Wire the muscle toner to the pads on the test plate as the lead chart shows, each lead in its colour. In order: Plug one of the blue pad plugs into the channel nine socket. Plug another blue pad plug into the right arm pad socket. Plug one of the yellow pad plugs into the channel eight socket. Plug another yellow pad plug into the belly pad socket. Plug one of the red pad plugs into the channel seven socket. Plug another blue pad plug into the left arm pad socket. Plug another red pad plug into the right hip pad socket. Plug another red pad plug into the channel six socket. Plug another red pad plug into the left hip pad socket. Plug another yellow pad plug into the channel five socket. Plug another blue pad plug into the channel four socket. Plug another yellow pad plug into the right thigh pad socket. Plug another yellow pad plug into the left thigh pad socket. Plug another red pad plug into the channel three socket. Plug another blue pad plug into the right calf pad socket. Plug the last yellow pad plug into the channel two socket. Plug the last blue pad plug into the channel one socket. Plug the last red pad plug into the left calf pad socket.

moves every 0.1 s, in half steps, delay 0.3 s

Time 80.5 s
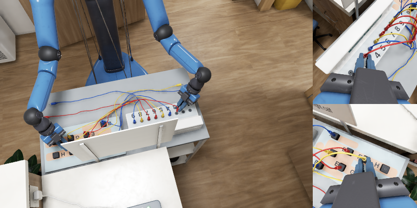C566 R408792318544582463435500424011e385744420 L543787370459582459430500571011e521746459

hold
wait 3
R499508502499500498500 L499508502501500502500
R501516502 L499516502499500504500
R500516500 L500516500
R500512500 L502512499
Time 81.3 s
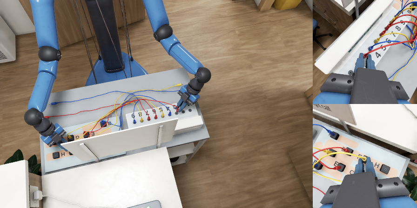C566 R408793318543582463435500424011e385744420 L543788370459582459430501571011e521746459

R500514500 L500514500
R501518502 L501516502
R499522502 L499520502502500499500
R499530504503500503500 L499528504
R499530504 L499530504506500498500
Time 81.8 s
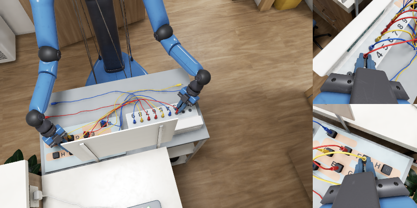C566 R408798318544581462435500424011e385744420 L543792370458581459430499571011e521746459

R500534506507498504500 L499530504
L497528505508500498500
R500526506
hold
hold
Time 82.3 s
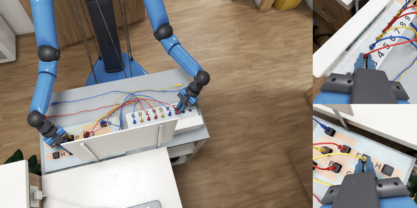C566 R408801318544581462435500424012e385743419 L543795370458581459430500571012e521746459

R499514504503500503500 L499512502504500499500
R499504502500500500510 L500504500500500500510
R499502502
L500502500
hold
hold
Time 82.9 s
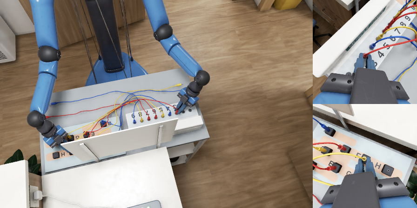C566 R408801318545581462435499424011e385744420 L543795370458580458430500571012e521747460

hold
R498494501 L501496504
R487474512498502501500 L512478513497498497500
R474452526496502501500 L521460523494496493500
R470446533497494511500 L521456525500500485500
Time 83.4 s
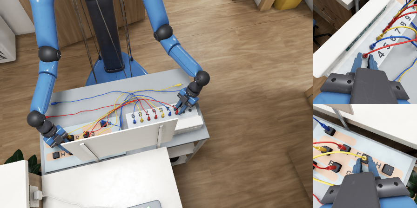C566 R408801318545581462435500424021e385744420 L543796370458581458430500571022e521746460

R470448533497486521500 L517462524510506477500
R474456534501482527500 L514466523516508473500
R476464535503480528500 L511472524516510473500
R479468537502480531500 L507476527516510473500
R480470543502480531500 L504478532516510473500
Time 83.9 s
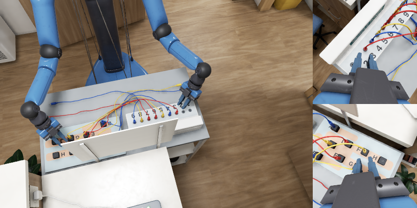C566 R402789325539584461439492421021e384748426 L547787376468585459430508571022e520749463

R482472548504480530500 L500482537516512473500
R482476550504480532500 L496488538514512474500
R483480552503482532500 L493494537514510474500
R485484552503482532500 L491500538516510473500
R487486551504482532500 L487502537516510473500
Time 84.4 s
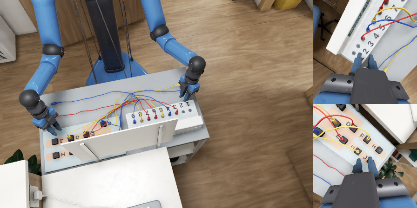C566 R396780336520593469459479411021e385751430 L549780384489596475440514579022e516750463

R485488554504482532500 L487504535516510473500
R486490556504482532500 L487506535516510473500
R488492555505484534500 L485508537516510473500
R488496555505486534500 L485510537516510475500
R488500557505486534500 L487512535516510475500
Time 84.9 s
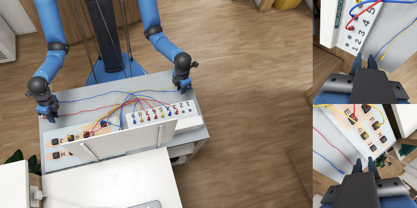C566 R392776349499596472479473406021e389754438 L547780393510599487451516586022e508754467

R488504557505486534500 L486514533516508473500
R489508559505486534500 L484516533516508473500
R489514559505488534500 L484520533517508473500
R488522557507490533500 L486522533517506473500
R488532555509490533500 L486526531516506473500
